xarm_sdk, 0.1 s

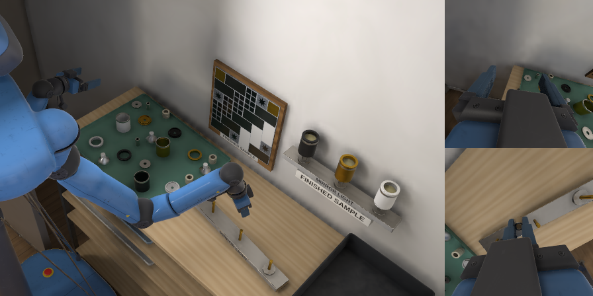R 538 -539 125, 25 -14 -96, -45 -89 2, 17. L 517 273 233, 94 12 -32, 13 -99 0, 94. Base. Camera -368 -1125 1573, 54 42 -73, 68 -73 8
right.set_servo_cartesian([538.5, -539.4, 124.6, 179.0, -16.6, -26.2])
right.set_gripper_position(150)
left.set_servo_cartesian([517.2, 272.5, 233.4, 179.7, -71.6, 7.6])
left.set_gripper_position(850)
base.move(0.0, 0.0, 0.0)

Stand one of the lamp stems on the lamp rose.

right.set_servo_cartesian([521.0, -592.2, 130.2, 178.5, -15.5, -27.2])
right.set_gripper_position(60)
left.set_servo_cartesian([517.1, 272.7, 233.4, 179.7, -71.6, 7.6])
